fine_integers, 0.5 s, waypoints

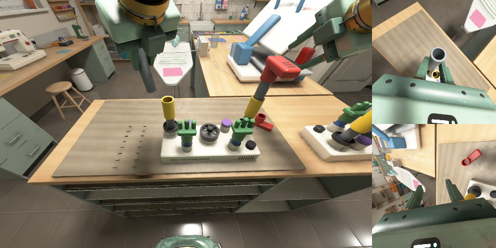R 531 -328 311, 68 3 -74, -72 -21 -67, 57. L 472 87 322, 53 31 -79, 57 -82 7, 27. Base. Camera 164 -3 430, 69 -2 -72, -3 -100 0
53093,-32793,31111,-19984,15860,-7457,5717,47210,8741,32236,-27105,-8913,-9502,2688,0,0,0

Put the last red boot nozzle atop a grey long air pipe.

54666,-34105,20947,-9855,21828,-3200,5717,46541,3921,31132,-26273,-7112,-10986,2095,-8,8,1
